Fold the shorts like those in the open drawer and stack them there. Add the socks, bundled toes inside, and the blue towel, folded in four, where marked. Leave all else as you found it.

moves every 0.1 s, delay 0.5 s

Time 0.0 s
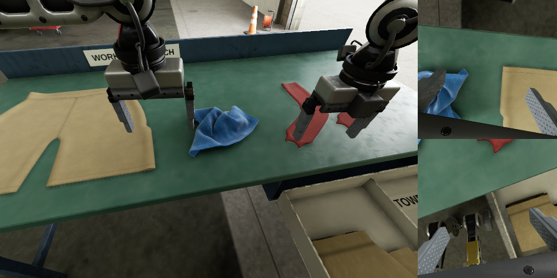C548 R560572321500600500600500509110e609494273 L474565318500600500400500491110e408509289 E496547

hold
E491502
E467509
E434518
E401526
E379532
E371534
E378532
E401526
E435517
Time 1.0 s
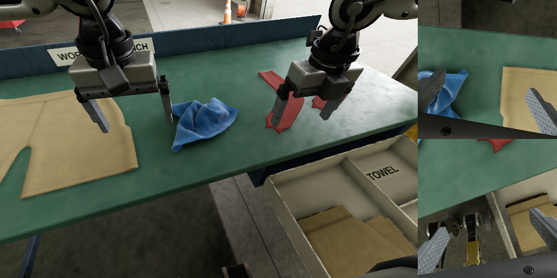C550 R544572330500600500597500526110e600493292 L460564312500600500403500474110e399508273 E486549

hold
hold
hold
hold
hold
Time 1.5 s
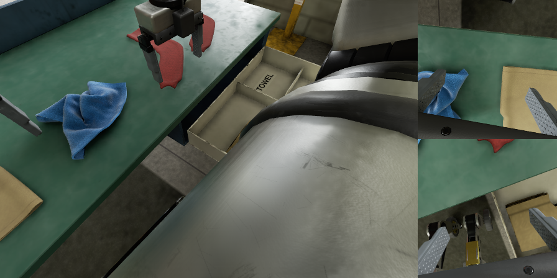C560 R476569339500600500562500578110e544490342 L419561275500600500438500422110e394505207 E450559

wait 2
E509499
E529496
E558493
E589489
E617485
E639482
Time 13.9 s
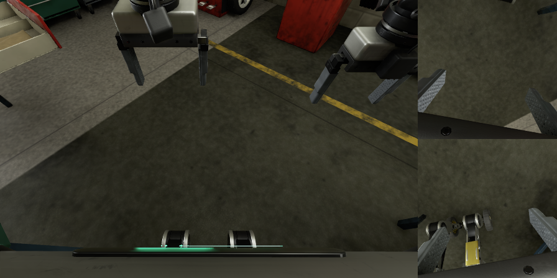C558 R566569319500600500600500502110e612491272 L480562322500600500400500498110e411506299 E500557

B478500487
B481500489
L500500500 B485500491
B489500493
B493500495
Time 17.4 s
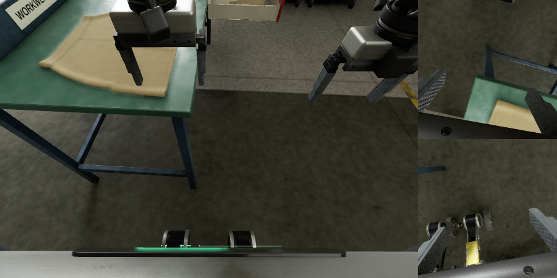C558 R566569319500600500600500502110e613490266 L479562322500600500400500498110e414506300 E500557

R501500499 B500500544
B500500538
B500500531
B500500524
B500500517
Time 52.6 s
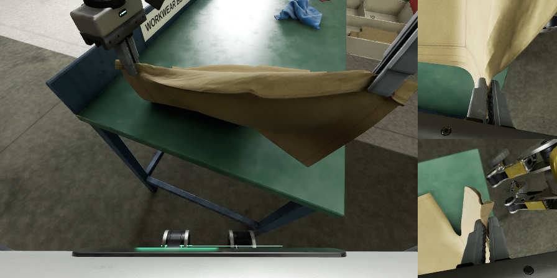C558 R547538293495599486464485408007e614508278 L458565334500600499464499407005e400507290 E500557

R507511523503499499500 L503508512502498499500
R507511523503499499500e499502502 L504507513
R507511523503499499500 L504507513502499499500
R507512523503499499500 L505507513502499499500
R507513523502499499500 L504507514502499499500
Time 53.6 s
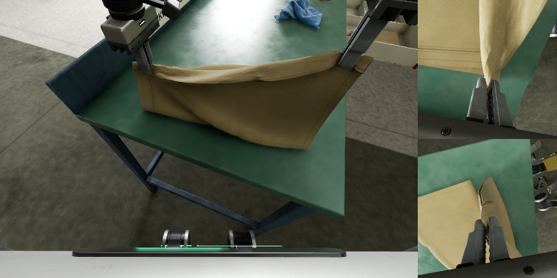C558 R555549320500600498466498406007e613513283 L461574346502600503466503406005e407512296 E500557

R508514522503499499500 L504507512502499499500
R507514522503499499500 L504507512502499499500
R507514522503500499500 L504507512502499499500
R508514521502500499500 L504507512502499499500
R508515521502499499500 L504507511503499499500
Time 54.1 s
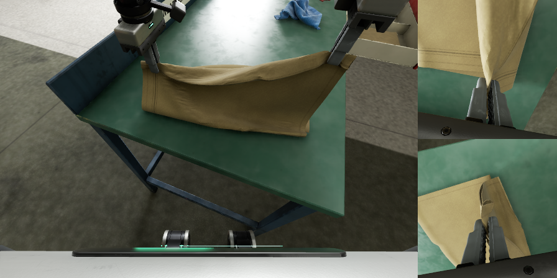C558 R559556333501600502468502405007e611516286 L463578353503600507468507405005e411515299 E500557

R507516520503499499500 L503507511
R506515520 L503507511502500499500
R507515520502499499500 L504507510502500499500
R507516520503499499500 L503508510502499499500
R507517519 L503508510502499499500
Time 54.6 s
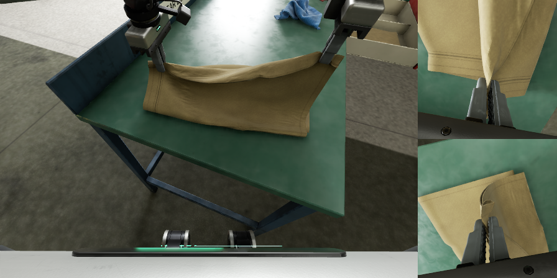C558 R562564345503600506469507405007e608519289 L465582360504599510470511405005e415518302 E500557

R506517519502500499500e493503506 L503507510502499499500
R506518518502500499500 L503508509502499500500
R506518518502499499500 L503508509502500500500
R507519518502499499500 L503507508502500499500
R506518517503500499500 L502507508502499499500
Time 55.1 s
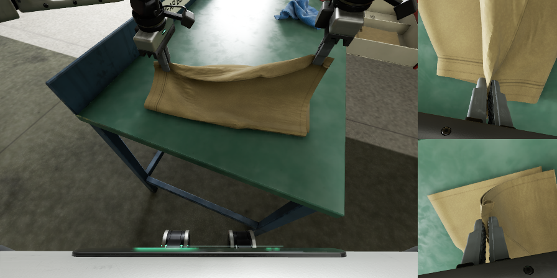C558 R566573357504599510471511405007e605523292 L467587366506599514471515405005e418521303 E500557

R505517515502500499500 L502507507502499499500
R504514513 L502506506502500499500
R504511509501500499500 L501505504
R502507506502500499490 L501503503501500500500
R502504503
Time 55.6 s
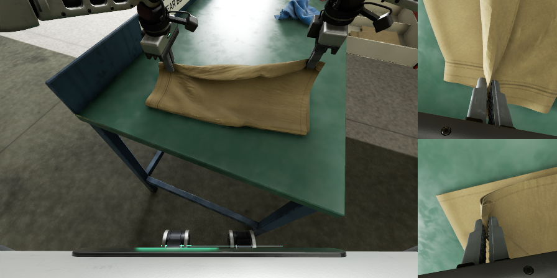C558 R569583367506599513472514405005e600526296 L469591371506598517472518406005e422524305 E500557

hold
hold
hold
hold
hold
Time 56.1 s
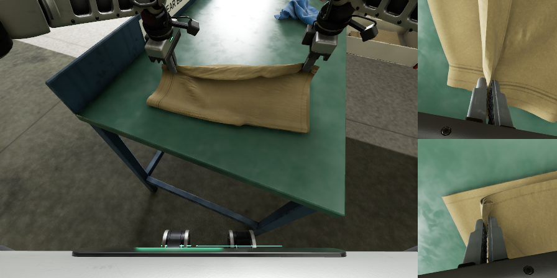C558 R571590373507598516473518405003e597530299 L470594374508598519473521406005e424526306 E500557

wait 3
R501503503 L500503502
R501507506501500500500 L501505503501500499500
R501511509502499500500 L502507504502500499500
R502512510502499499500 L502508506503500499500
R503513511503500499500 L503510506503500499500
R503513511 L503510506502500499500
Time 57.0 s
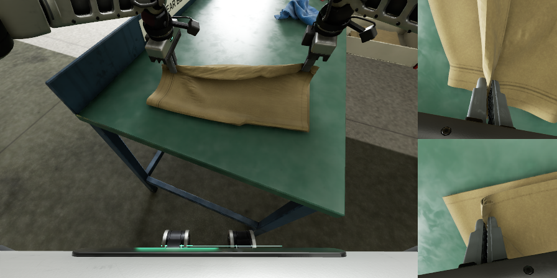C558 R571591374507598516472518406003e597530299 L470594374507598520473521406005e424526306 E500557

R503511510502500499500 L502508506502499499500
R502509509502500499500 L502506505502500499500
R502507506502500499500 L501505503502500500500
R501505504 L501504502
R501503503501500500500
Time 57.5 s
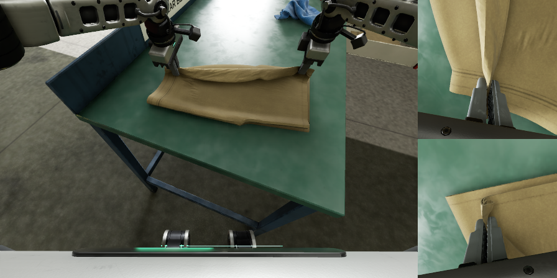C558 R572597379507598520473521406003e593533301 L471599376509597523473525407005e425529306 E500557

hold
R500500500
hold
hold
hold
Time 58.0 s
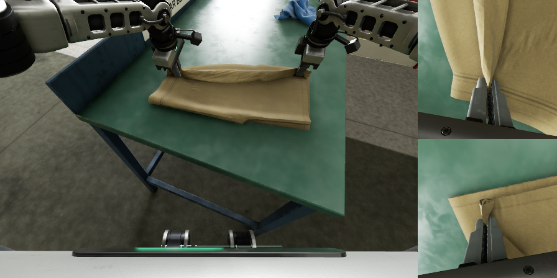C558 R573601383508597522474523406003e590535303 L472602379509596526474527407005e427531306 E500557

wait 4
R500501497
R499501494 L500500499
R498501493 L500500498500501499500
R498501494
R499501496
hold
hold
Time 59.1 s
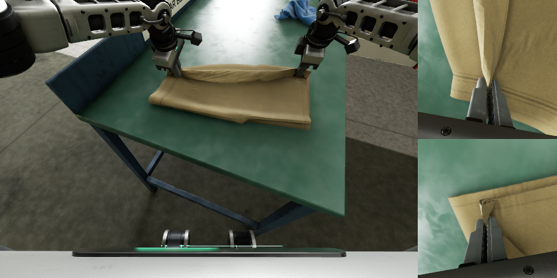C558 R573601382508597522474524407003e590535302 L472601379509596526474527407005e427531306 E500557

hold
R502500505502501499529 L502499505502500500528
R503498511504501498540 L504498510504499499539
R505496518505500497500 L506496515506499498500
R506493523507500497500 L506494519507500497500
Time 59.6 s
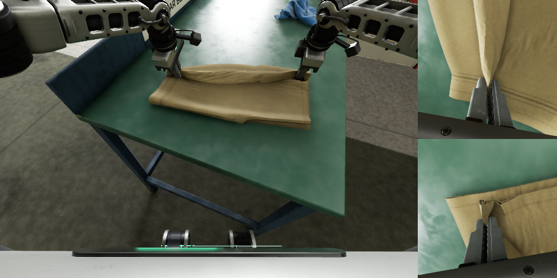C558 R572602380508597523473524407003e593535301 L472601378511596525473527408005e426531306 E500557

R507491525508500497500 L507492522508500497500
R507489524509500496500 L509490522508500497500
R506485519507500497500 L507486518507500497500
R504482513504500498500 L504482512505500498500
R502478508503500499500 L502477507
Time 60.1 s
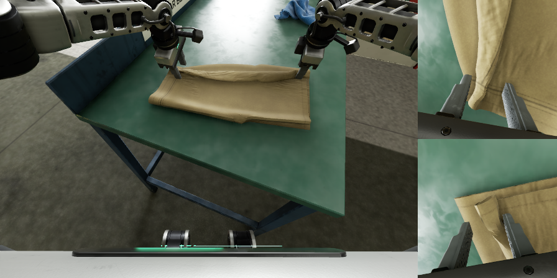C558 R574600386512595528474530408043e591535302 L473600383512594532475534409044e428532307 E500557

R501476504 L502475503
R501476500498500501500 L501477499499500500500
R500479496495500502500 L499479496496500501500
R499480492494500502500 L497480494495500502500
R500480489494500502500 L498479492495500502500e502484500
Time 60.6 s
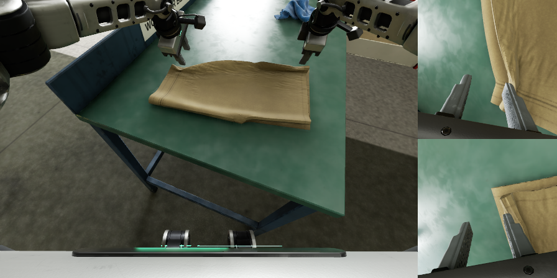C558 R577592396516591539475542413043e586533305 L476592393516589543476546414044e432531307 E500557

R501480485494500503500 L496480489495500502500
R500481483494500503500 L496481487495500502500
R500484482495500502500 L496484486496500502500
R499486483495500502500 L496487487496500502500
R500490486496500501500 L496490489
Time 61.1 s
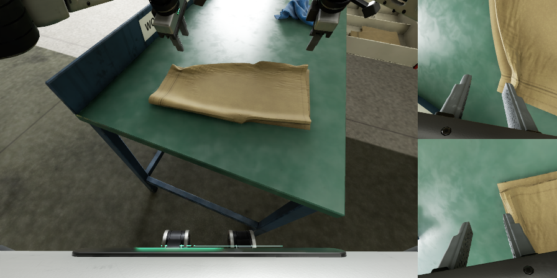C558 R577580394514593534474536410043e585528305 L476580391515591538476541412044e433525307 E500557

R499493490497500501500 L497493492498500501500
R499497494 L499496496
R500499498 L500499498
hold
hold
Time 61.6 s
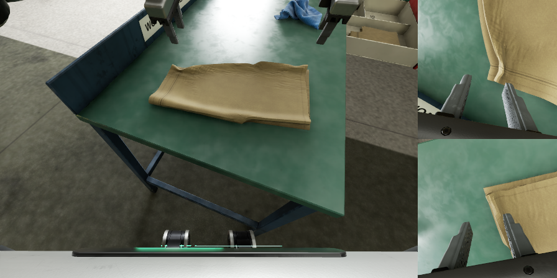C558 R577571385510596524473526407043e591523302 L474571384511595531475532409044e430518306 E500557

R495500492499498500504 L494500492498498500504
R489500482498496501511 L487499481496497501510
R484498472496495501500 L481498471495495501500
R480497466495494501506 L477498465493493501507
R478498464494493501500 L475499462492493502500
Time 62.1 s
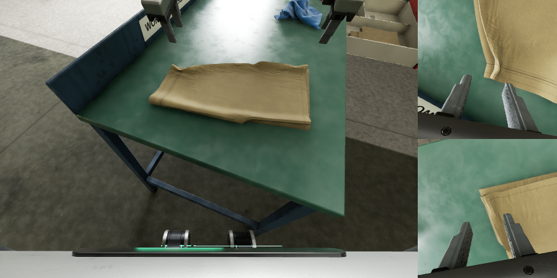C558 R577570383509597523473524407043e593522301 L474570382511595529474531409044e428516306 E500557

R478498463494493502506 L475498461492493502506
R479498463494493502500 L475498461492493502500
R479498463494493502507 L475498462493493502507e473492482
R479498464494493502500e507495493 L475499462492493502500
R479498464494493501504 L476498462492493501504
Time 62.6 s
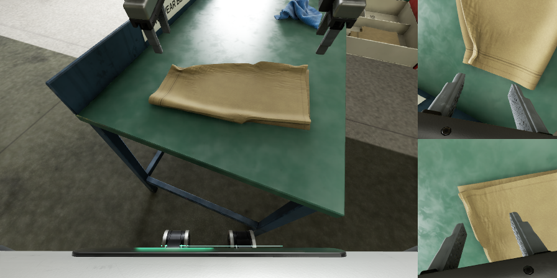C558 R570569369506598517481518403060e599521297 L465569368507597521482522404061e417513302 E500557

R481498468494494501500 L479498466493494501500
R484498473495495501503 L482499472494495502500
R489499480497496501500 L487499479495496501500
R492499486498497501500 L490499485497497501500
R495500493498498501500 L495499492
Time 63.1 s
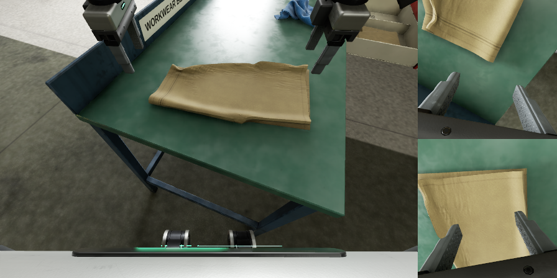C558 R558568349502600507494507400077e605520292 L452568347502600508495508400078e401509292 E500557

R499500498 L498500498499500500503
hold
hold
hold
hold
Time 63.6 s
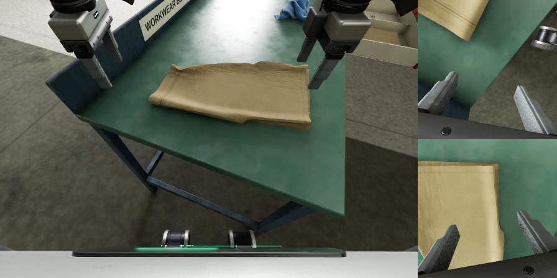C558 R552567337500600501502501400080e607519290 L444567334500600501503501400078e392509284 E500557

B499500498
B496500490
B492500480
B487500469
L501500500 B483501460
R501500499 B479501451
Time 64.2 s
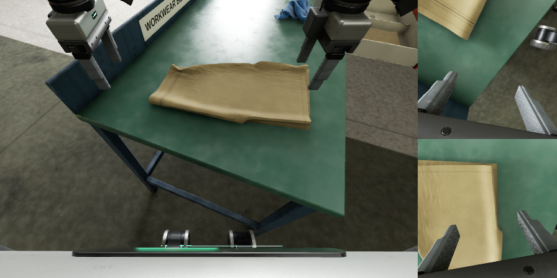C558 R552567336500600500503500400080e607520290 L444567334500600500503500400081e392509284 E500557

L501500500 B476501443
B473501436
L501499500 B471502431
B470502427
B469503424
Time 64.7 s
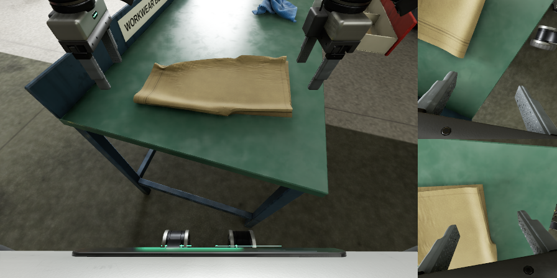C558 R552567336500600500503500400080e606520293 L444567334500600500502500400081e391509283 E500557

R501500500 B468503422
B467502422
B468502424
B470502427
R499500500 B472502432
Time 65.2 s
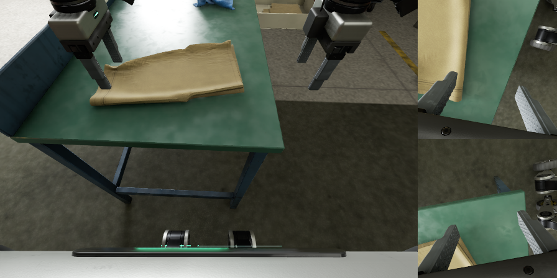C558 R552567336500600500503500400080e605520295 L444567334500600500502500400081e391509283 E500557

R499500500 B474502437
B476501444
B480501452
B484501461
R499500501 L499501500 B488500470
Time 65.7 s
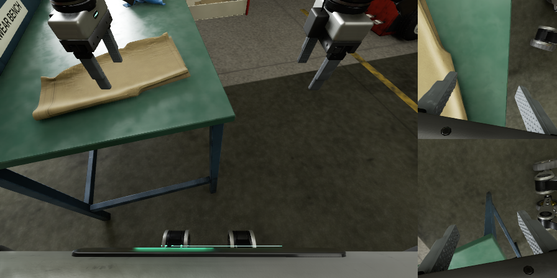C558 R552567336500600500503500400080e605520294 L444567334500600500502500400081e391509283 E500557

B492500480
R499500501 B496500490
L498500500 B500500495
B503500490
B506500480
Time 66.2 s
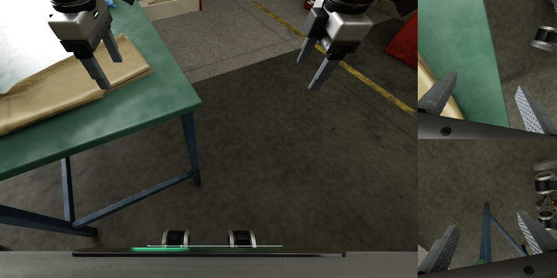C558 R552567336500600500503500400080e606520292 L444567334500600500502500400081e392509284 E500557

L502500501 B508500469
B511499460
R501500500 B513499451
B515499444
L501500500 B517499438
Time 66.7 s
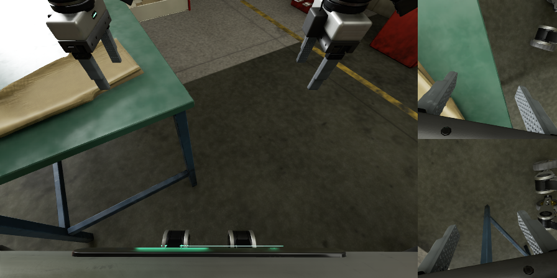C558 R552567336500600500503500400080e606520291 L444567334500600500502500400081e392509282 E500557

B519499432
R501501500 B520499427
B520499424
R500500499500501500500 B521498423
B522498422
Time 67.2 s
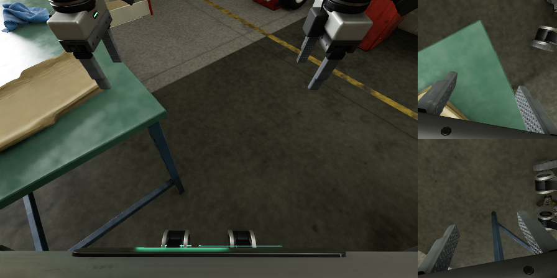C558 R552567336500600500503500400080e605520292 L444567334500600500502500400081e391509280 E500557

B522498422
B521499424
B519499427
L500500500 B518499431
B517499436
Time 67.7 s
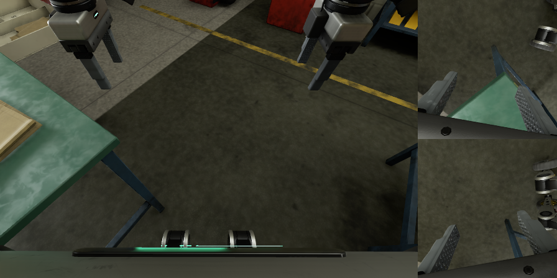C558 R552567336500600500502500400080e605520292 L444567334500600500502500400081e391509280 E500557

L500500500 B516499443
B514499450
B512499458
B509500467
R499500500 L499500499 B506500477
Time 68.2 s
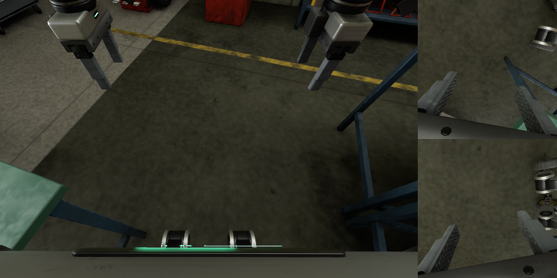C558 R552567336500600500502500400080e607520290 L444567334500600500502500400081e392509284 E500557

B503500487
R499500501500499500500 B502500496
L499500500 B504500503
B509500509
R500500500 B514500514
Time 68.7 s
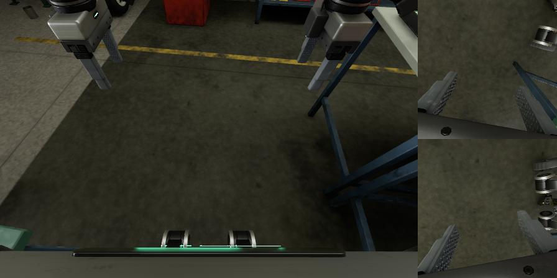C558 R552567336500600500502500400080e606520291 L444567334500600500502500400081e392509283 E500557

B520500520
B525501525
R499500501 B530501530
L499500500 B535501535
B540501539
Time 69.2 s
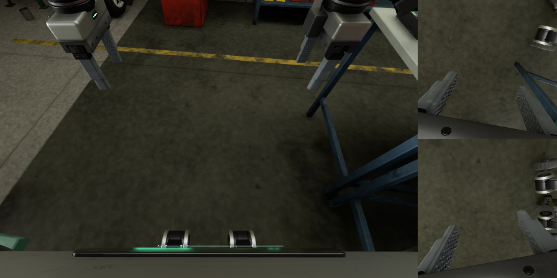C558 R552567337500600500503500400080e607520289 L444567334500600500502500400081e392509284 E500557

B545502544
B549502548
R499500501 B552503552
B556503556
B559503560
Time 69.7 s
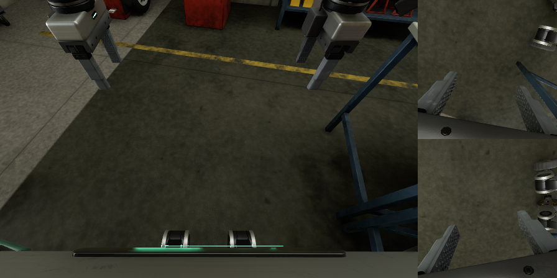C558 R551567337500600500503500400080e608520287 L444567334500600500503500400081e393509283 E500557

B562504562
B565504564
R499500500 B567504567
L499501500 B569504569
B570505570
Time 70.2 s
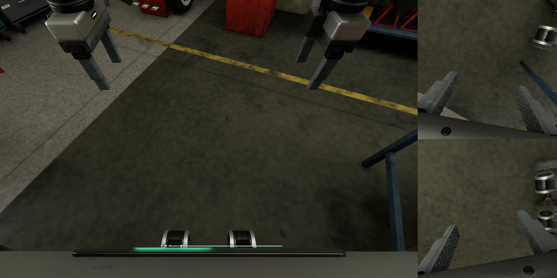C558 R551567337500600500503500400080e608520285 L444567334500600500503500400081e393509283 E500557

B572505572
B572505572
B572505572
B572505572
B572505572
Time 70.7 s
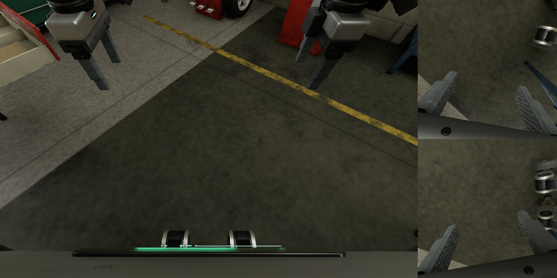C558 R551567337500600500503500400080e608520284 L444567334500600500503500400081e393509282 E500557

B571504571
B569504569
B567504567
B565504565
B562504563
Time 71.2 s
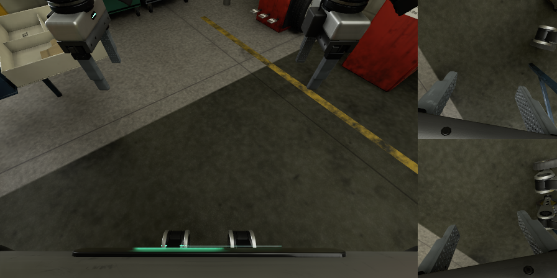C558 R551567337500600500503500400080e608520284 L444567334500600500503500400081e393510282 E500557

B559504560
B556503556
B553502552
B549502549
B545502545
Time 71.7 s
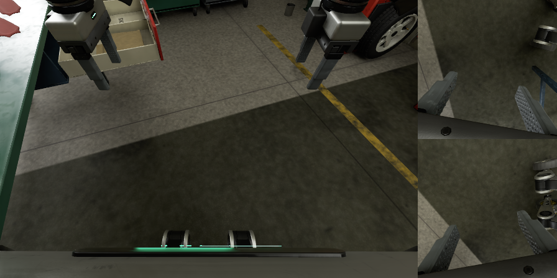C558 R551567337500600500503500400080e608520284 L444567334500600500503500400081e393510282 E500557

L500499500 B540501540
B536501535
R501500499 B531501531
L500500500 B526501526
B520500520
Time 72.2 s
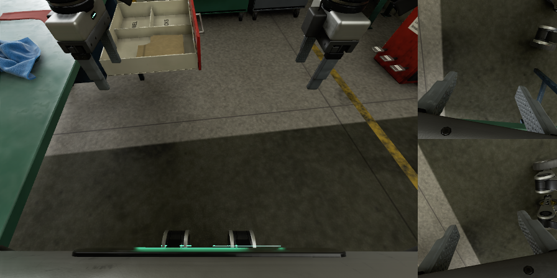C558 R551567337500600500503500400080e608520286 L444567334500600500502500400081e393510283 E500557

B515500515
R501500499 L501500499 B509500510
L501500500 B504500504
B502500503
B502500507
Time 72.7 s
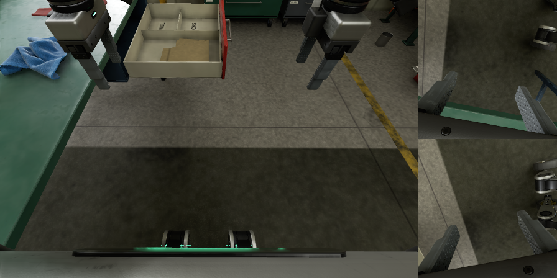C558 R551567336500600500503500400080e607520288 L444567334501600500502500400081e393509283 E500557

B504500514
B507500521
L499500500 B509500528
B510500534
B512501539
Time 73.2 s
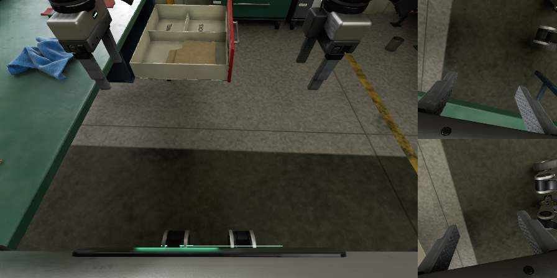C558 R551567336500600500503500400080e607520290 L444567334500600500502500400081e392509284 E500557

B514501545
R499500501 B516501551
L499500500 B517500556
L499500499 B518501560
B519501564
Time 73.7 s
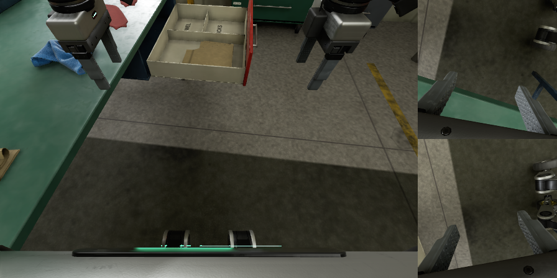C558 R551567336500600500503500400080e607520291 L444567334500600500502500400081e392510284 E500557

B520501568
B522501572
B523502575
R499500501 B524502577
B524502579
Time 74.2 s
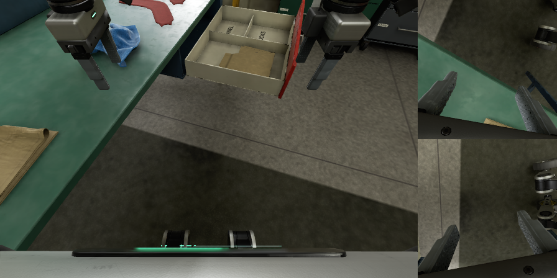C558 R551567337500600500503500400080e607520291 L444567334500600500502500400081e392510283 E500557

B524502581
B525502582
B525502583
B525502583
B525502582
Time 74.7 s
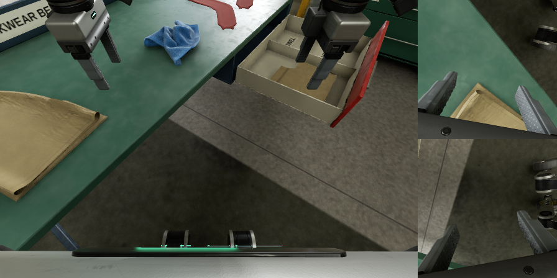C558 R551567337500600500503500400080e609520286 L444567334500600500502500400081e394510285 E500557

B524502581
B524502580
B523502578
B523501575
B522501572
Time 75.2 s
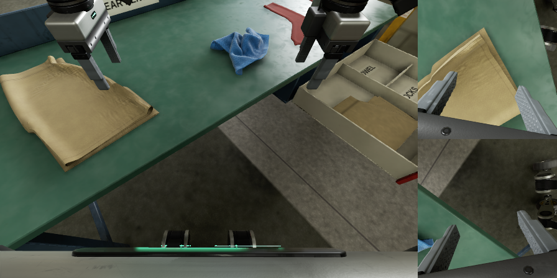C558 R551567337500600500503500400080e609520286 L444567334500600500502500400081e394510285 E500557

L500500500 B521501569
B519501565
B518501561
B517501556
B516501551
